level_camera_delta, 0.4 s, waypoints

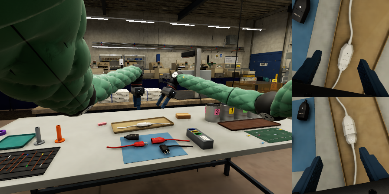R 91 224 924, -54 82 -19, -33 0 94, 64. L -55 220 877, 0 100 0, -32 0 95, 64. Camera 368, 0 18 98, 100 0 0

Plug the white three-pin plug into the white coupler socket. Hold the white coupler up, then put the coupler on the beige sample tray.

done
